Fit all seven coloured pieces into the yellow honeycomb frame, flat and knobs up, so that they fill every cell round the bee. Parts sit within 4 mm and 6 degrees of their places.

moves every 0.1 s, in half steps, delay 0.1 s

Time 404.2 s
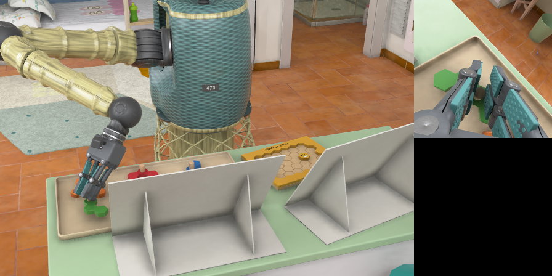C528 R417692541458573445420499560015e343621635

R566466527500462500500
R573478527500462500500e496498507
R576488529500462500500
R576496529501462498500
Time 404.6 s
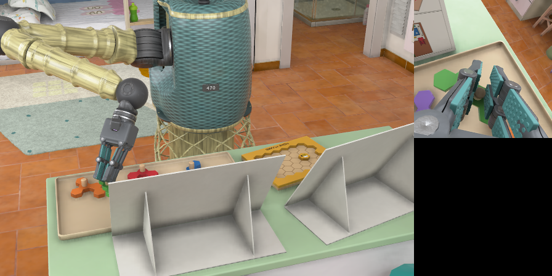C528 R431684547474572436407499536015e341619638

R577498532501462498500
R577500532501460498500
R578500531500460500500
R578500531500462500500
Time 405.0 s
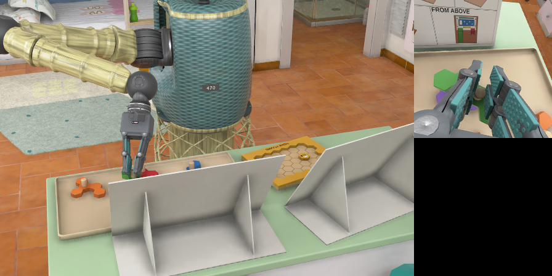C528 R448683553494573431400499508015e342618638

R578500531501462498500
R577502532501460498500e509502489
R577500532501460498500e510502488
R577502532501462498500e514498485
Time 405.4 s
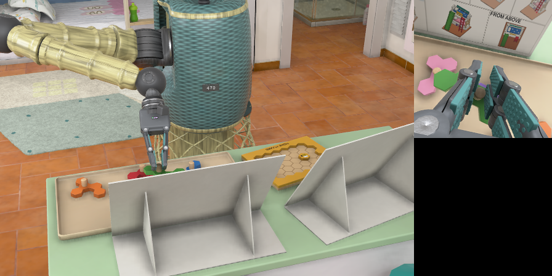C528 R464683560514572433402499479015e345617635

R577502532501462498500e518496483
R577500532500460500500e519494481
R577500532500460500500
R578500533501460498500
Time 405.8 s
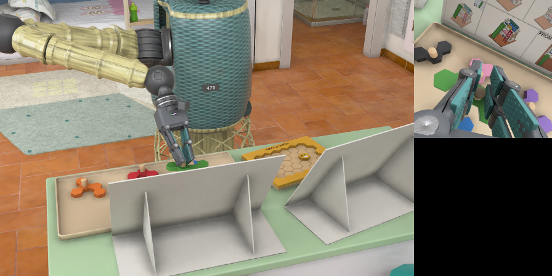C528 R481683567533573440413499451015e349615631

R577500532501462498500
R576500534501462498500
R576502534501460498500
R577502532500460500500e540492471
